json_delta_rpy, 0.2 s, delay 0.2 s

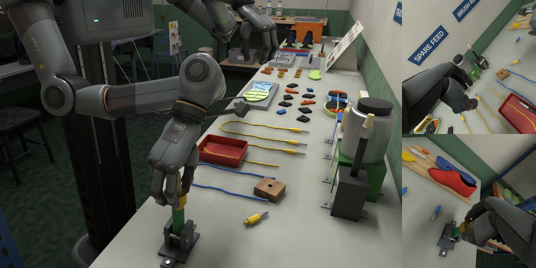R 567 -224 136, -2 1 -100, 13 -99 -1, 26, tips 17 25 123, 25 68 124, 6 68 124, -14 43 56. L 470 185 305, 0 0 -100, -100 0 0, 34, tips 17 -22 123, 26 -72 124, 6 -72 124, -13 -40 67. Base. Camera 881 -530 487, -57 68 -46, 76 65 0

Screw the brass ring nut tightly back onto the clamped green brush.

{"right": {"position": {"x": -0.3, "y": 0.0, "z": 0.0}, "rotation": {"roll": -0.1, "pitch": 0.3, "yaw": 7.2}, "grip": 0.31, "thumb": {"thumb_x": -0.8, "thumb_y": -6.2, "thumb_z": 1.1}, "index": {"index_x": 0.0, "index_y": 3.3, "index_z": 0.6}, "middle": {"middle_x": 0.0, "middle_y": 3.5, "middle_z": 0.7}}, "left": {"grip": 0.36}}
